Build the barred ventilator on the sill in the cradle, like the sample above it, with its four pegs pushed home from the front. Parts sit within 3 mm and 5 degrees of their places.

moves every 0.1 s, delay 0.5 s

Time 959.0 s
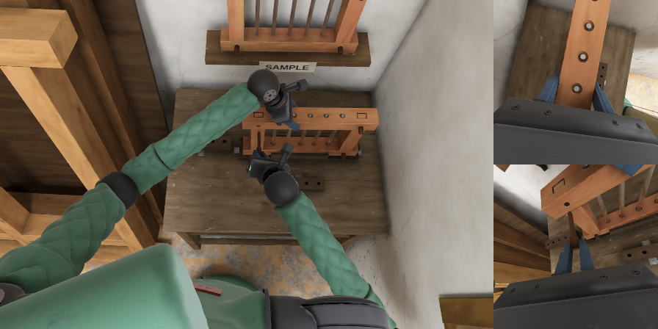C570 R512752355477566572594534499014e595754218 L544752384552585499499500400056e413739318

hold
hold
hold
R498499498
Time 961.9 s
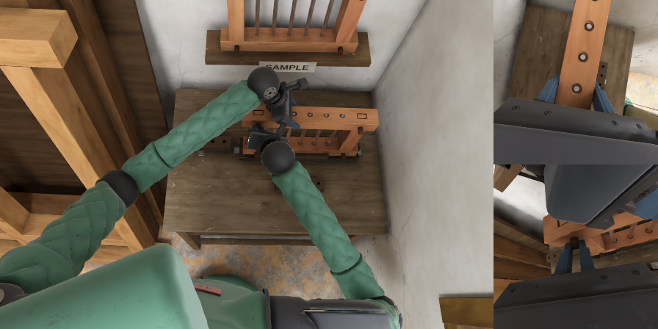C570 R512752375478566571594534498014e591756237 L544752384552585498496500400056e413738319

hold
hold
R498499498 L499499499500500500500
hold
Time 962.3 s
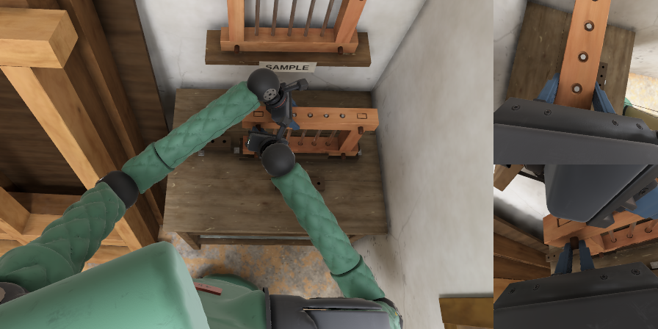C570 R512752374478566572594534498014e591756235 L544752384552585499498500400056e413739318

L499498499
hold
hold
R499498490 L495489499
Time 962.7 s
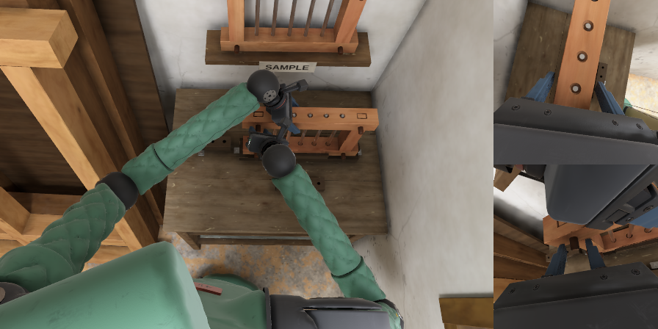C570 R512752374478565572594534498036e591756235 L544752383552585499498500400078e413739318

R500500480500501499500 L492479499
R502507473499502497500 L488471496501500498500
R506516468498503494500 L483466492502500496500
R515526469498504491500e507495472 L478469481504499490500
R523532471498505490500e510493470 L476473469506498484500
R529528474498506489500e507494473 L473477462505498483500
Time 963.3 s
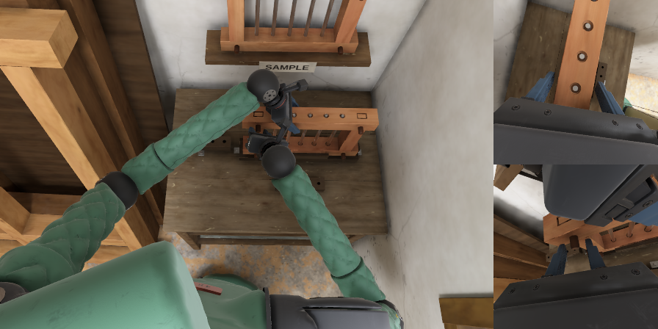C570 R513752370478566572594533498036e591756231 L542748384552585499499500400078e412738319

R530521478498508487500e502496479 L472478460503498486500
R523514483498508488500 L470483463500498492500
R515508489499507490500 L470488468498498496500e476509475
R510504494499505492500 L475493476497499499500e482506482
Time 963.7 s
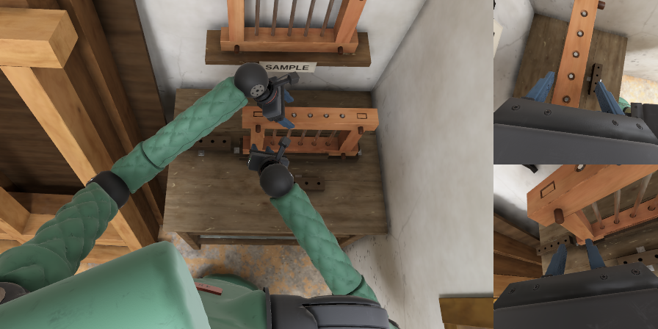C570 R519764357490570571597522491036e594754217 L533735376564577505501506400078e400743312

R506502496499503495500 L482496484
L488497490499500500500
R500499498500501499500 L492498493499500500500
L496498495
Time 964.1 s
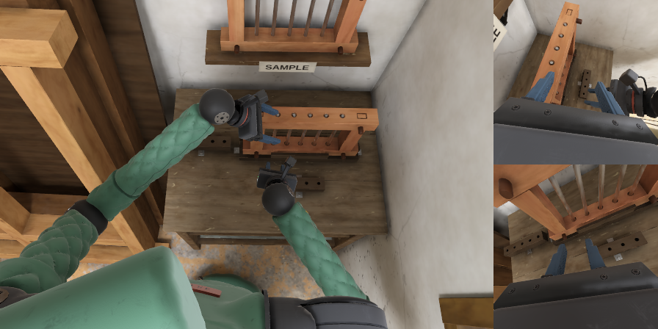C570 R529770349508572569598507482036e593753208 L522728362573567508505508400078e386750297

hold
hold
hold
R499499499
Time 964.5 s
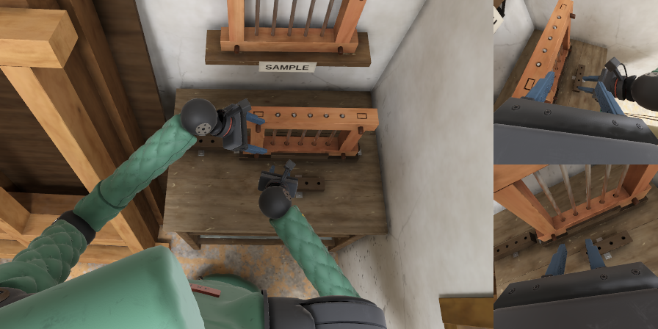C570 R531771348515572568597501478036e592754208 L515726356574567507506505400078e381751293

hold
hold
hold
hold
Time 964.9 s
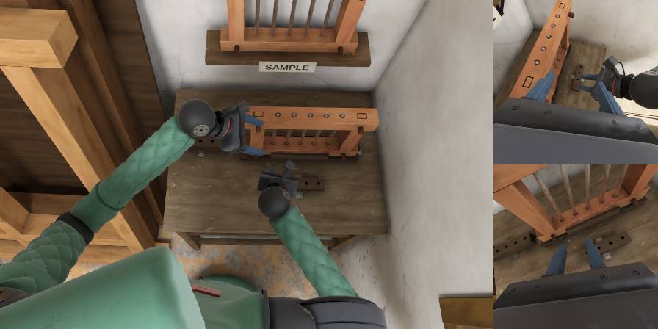C570 R531771348516572568597500477036e592754208 L515726355574567507505505400078e381751293

hold
hold
hold
hold
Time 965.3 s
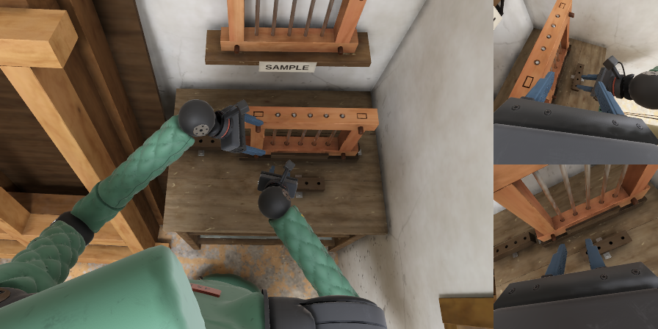C570 R531771348516572568597500477036e592754208 L515726355574567507505505400078e381751293

hold
hold
hold
hold
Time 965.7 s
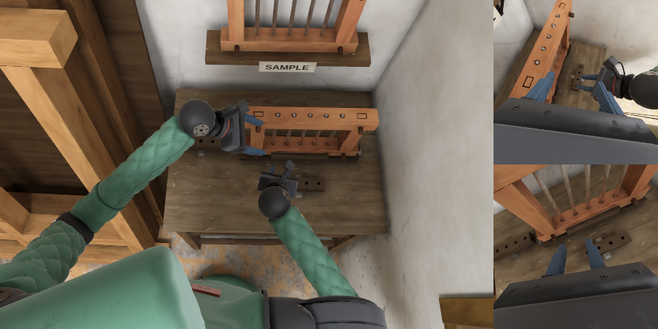C570 R531771348516572568597501477036e592754208 L515726355574567507505505400078e381751293

done
